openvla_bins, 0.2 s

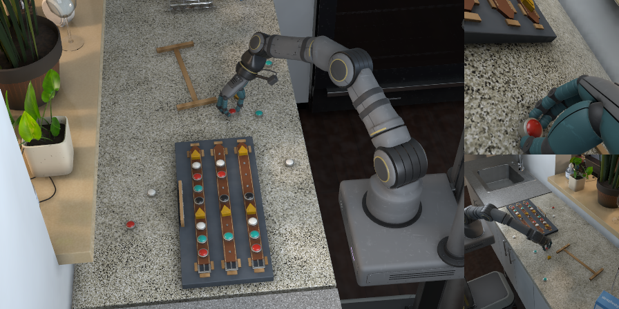R 1 -128 2159, 3 69 72, -90 33 -28, 18, tips 13 24 104, 20 55 105, 5 55 104. Base. Camera 1481, -3 -69 -72

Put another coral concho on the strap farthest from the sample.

131 138 106 128 125 125 12 128 128 128 128 128 128 128 128 128 128 128 128
